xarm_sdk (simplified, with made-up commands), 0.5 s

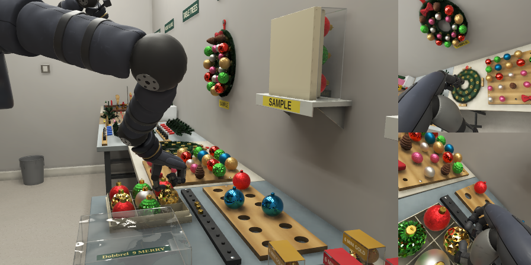R 464 -233 47, 9 7 -99, 99 -9 8, 10, tips 17 29 106, 18 65 108, 6 43 74, -10 41 65, -22 39 59. L 559 170 427, 0 0 -100, -100 0 0, 96, tips 15 12 123, 21 -106 124, 4 -106 125, -13 -107 122, -28 -104 102. Base. Camera -111 -965 377, 68 72 -18, 73 -69 0
right.set_servo_cartesian([463.6, -232.7, 46.9, 175.5, -4.3, 84.9])
right.set_gripper_position(92)
right.move_thumb(17.3, 28.8, 106.4)
right.move_index(17.7, 65.0, 107.9)
right.move_middle(5.9, 43.5, 73.7)
right.move_ring(-9.8, 41.0, 64.6)
right.move_little(-21.7, 39.1, 59.0)
left.set_servo_cartesian([558.9, 169.8, 427.4, 179.8, 0.0, -90.0])
left.set_gripper_position(850)
left.move_thumb(15.1, 12.0, 123.1)
left.move_index(21.1, -105.7, 124.2)
left.move_middle(4.0, -106.2, 125.3)
left.move_ring(-12.5, -106.9, 121.5)
left.move_little(-28.1, -104.4, 102.2)
base.move(0.0, 0.0, 0.0)

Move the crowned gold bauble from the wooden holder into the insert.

right.set_servo_cartesian([462.3, -234.1, 46.8, 175.5, -4.3, 86.9])
right.set_gripper_position(17)
right.move_thumb(17.3, 33.8, 106.3)
right.move_index(18.7, 57.3, 108.1)
right.move_middle(6.3, 43.6, 73.5)
right.move_ring(-9.8, 40.0, 65.6)
right.move_little(-21.3, 39.3, 59.3)
left.set_servo_cartesian([558.8, 169.9, 427.4, 179.9, 0.0, -90.0])
